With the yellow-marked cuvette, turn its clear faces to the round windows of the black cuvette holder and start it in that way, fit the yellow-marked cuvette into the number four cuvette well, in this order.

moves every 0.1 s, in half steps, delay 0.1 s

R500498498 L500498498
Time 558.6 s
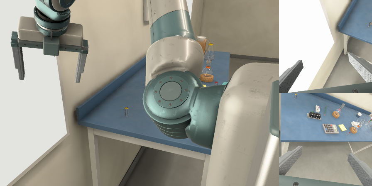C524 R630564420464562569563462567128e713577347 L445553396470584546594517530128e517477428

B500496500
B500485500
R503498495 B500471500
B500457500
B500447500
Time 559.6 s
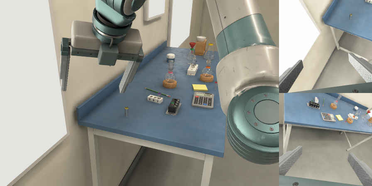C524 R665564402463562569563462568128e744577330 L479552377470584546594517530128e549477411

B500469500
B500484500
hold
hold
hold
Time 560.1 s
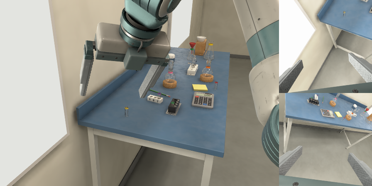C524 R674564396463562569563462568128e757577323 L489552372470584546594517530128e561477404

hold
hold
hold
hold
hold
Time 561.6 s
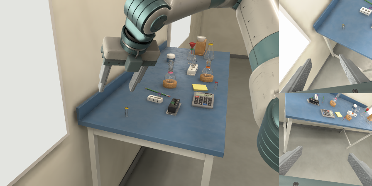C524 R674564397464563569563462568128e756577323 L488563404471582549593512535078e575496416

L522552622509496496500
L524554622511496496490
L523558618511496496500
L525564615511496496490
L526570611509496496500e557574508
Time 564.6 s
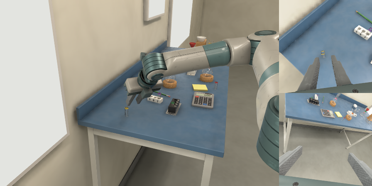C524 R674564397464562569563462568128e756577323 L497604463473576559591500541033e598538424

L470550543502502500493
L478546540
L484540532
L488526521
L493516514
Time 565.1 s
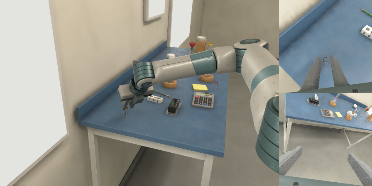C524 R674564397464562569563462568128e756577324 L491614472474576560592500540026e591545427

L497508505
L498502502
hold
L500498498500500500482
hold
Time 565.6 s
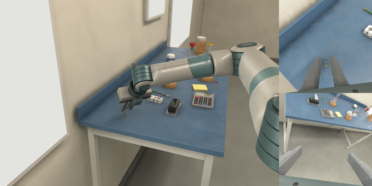C524 R674564397464562569563462568128e756577324 L490617474474576560592500540026e590547427

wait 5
L502496498500500500496
hold
hold
hold
hold
L500480498500498502500
L499458496500494502500e512468497
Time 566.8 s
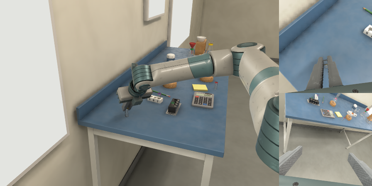C524 R674564397464562569563462568128e756577324 L490617474474576560592500540011e590547427

L502428498500486500500
L508408500500476500500
L536410513500468500500
L567422526500462500500
L597448540500460502500
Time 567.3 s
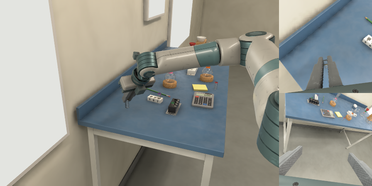C524 R673564397464562569563462567128e756576323 L492604474468576556587500550011e596537425

L613470547500458502500
L619486550500458502500
L622492551502460502500
L619496550502460502500
L619498550502460500500
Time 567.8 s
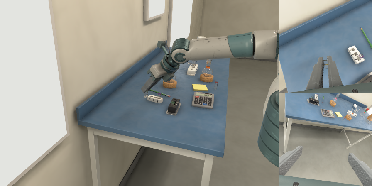C524 R674564397464562569563462568128e756576323 L513598484453576544569500573011e619532415

L621498549502460500500
L621498549502460500500
L612508543500462500500
L598518536500464500500
L569530526502474500500
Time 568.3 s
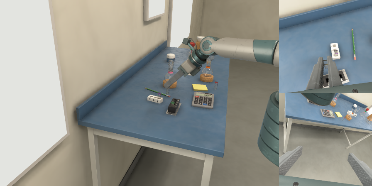C524 R674564397464562569563462568128e756576323 L535598494443576532549500587011e630542408

L540538516502484500500
L518534506
L504524501
hold
L500506498
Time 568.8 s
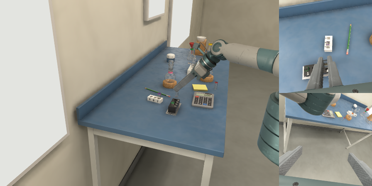C524 R674564397464562569563462568128e756576323 L547604499439575523536500593011e630551408

hold
hold
hold
L495506497
L493512497
L493514497498498500500
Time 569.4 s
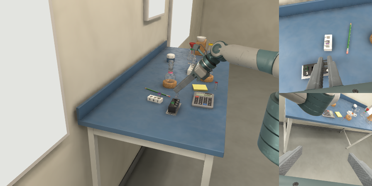C524 R674564397464562569563462568128e756576323 L547606499439576523536500593011e630551408

hold
L498502498
L498500498
hold
hold
hold
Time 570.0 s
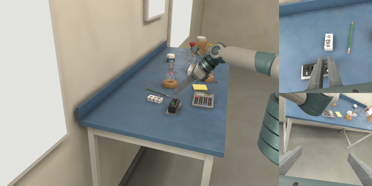C524 R674564397464562569563462568128e756576323 L546608499439576522535501594011e629553409

hold
L500500498
L500502498500502498500
L500506498
L498506498
L498508498502500500500
L500510498
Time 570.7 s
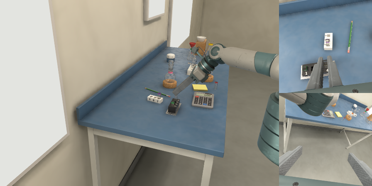C524 R674564397464562569563462568128e756576323 L546609499439576522536501593011e629553409

L500512498
L500514498
L500514498
L500514498
L500512498
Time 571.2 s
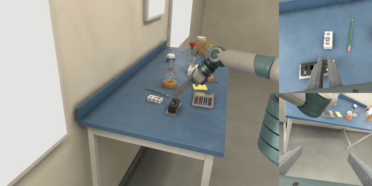C524 R674564397464562569563462568128e756576323 L546612499439576523535500594011e629555409

L500512498
L500512498
L500510498
L499508496
L497506497
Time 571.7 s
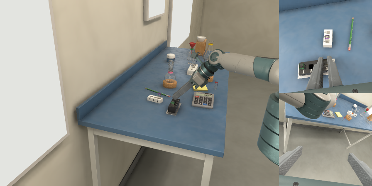C524 R674564397464562569563462568128e756576323 L546615499439576523535500594011e628557409

hold
hold
L498504498498500500514
L500502498498500500512
L498500498
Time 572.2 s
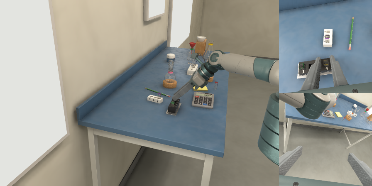C524 R674564396464562569563462568128e756576323 L546615499439576523536500593025e629557409

hold
hold
L499496496
L502492498
L505484495
L513470493500500498503
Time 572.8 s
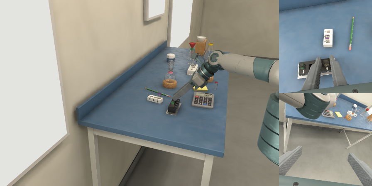C524 R674564397464562569563462568128e756576323 L546615499439576523535501593023e628557409

L522452489
L534434487500500500515
L543418482
L546408478500500500521
L550402477
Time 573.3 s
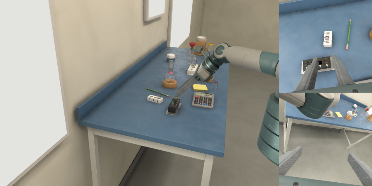C524 R674564397464562569563462568128e756576323 L551606497439576523536501593040e632552406

L548410477500500500519
L541424481
L528448488
L515470493
hold
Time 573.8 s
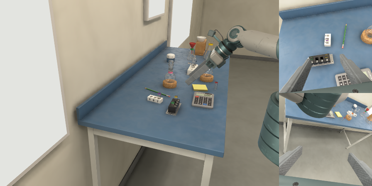C524 R674564396463562569563462568128e756576323 L561589493439576523536500593080e639543401

hold
hold
hold
hold
hold
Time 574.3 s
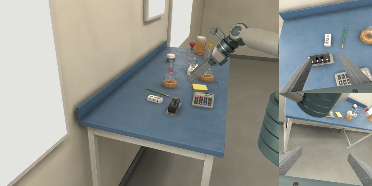C524 R674564397464562569563462568128e756576323 L562588493439576523536501593080e639542401

hold
hold
hold
hold
hold
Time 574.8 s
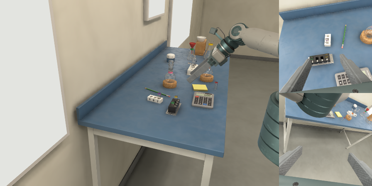C524 R674564397464562569563462568128e756576323 L562588493439576523536501593080e639542401

done
